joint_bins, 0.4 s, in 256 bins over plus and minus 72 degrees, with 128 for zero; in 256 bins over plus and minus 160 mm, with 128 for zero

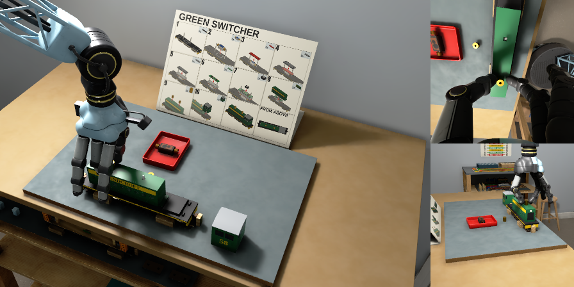R joints 17 32 -34 108 24 47 136, 509 -433 127, -1 -1 -100, -94 33 0, 18, tips 0 -23 176, 30 96 176, 0 18 178, -30 96 176. Torso joints 506. Camera -246 -617 857, 75 -5 -66, -2 -100 5

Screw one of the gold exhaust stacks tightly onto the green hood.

142 125 146 128 116 126 63 44 128 129 128 128 144 117 128 128 128 128 142 119 128
